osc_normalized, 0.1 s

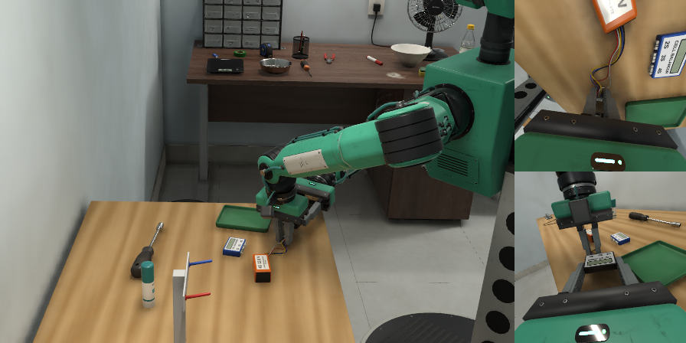R 284 454 39, -21 95 -23, 98 21 0, 59. L 252 523 21, 4 -20 -98, 98 21 0, 14. Camera -622 1587 821, 61 -67 -42, -73 -68 3

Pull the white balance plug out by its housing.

[0.000, 0.000, 0.000, 0.000, 0.000, 0.000, 0.11, 0.000, 0.000, 0.000, 0.000, 0.000, 0.000, 0.86]
